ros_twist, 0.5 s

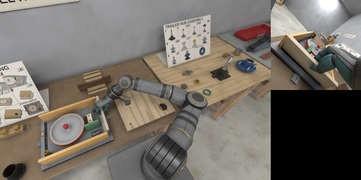R 392 145 878, 0 26 -97, -1 97 26, 7, tips 12 29 104, 17 49 105, 3 49 105. Base. Camera 9 127 1483, 57 -26 -78, -41 -91 0

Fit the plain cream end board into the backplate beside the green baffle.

twist: {linear: {x: 0.001, y: -0.008, z: -0.009}, angular: {x: -0.06, y: 0.00, z: 0.00}}
gripper: {position: 0.000}
thumb: {thumb_x: 0.000, thumb_y: 0.000, thumb_z: 0.000}
index: {index_x: 0.000, index_y: 0.000, index_z: 0.000}
middle: {middle_x: 0.000, middle_y: 0.000, middle_z: 0.000}
cmd_vel: {linear: {x: 0.000, y: 0.000}, angular: {z: 0.000}}
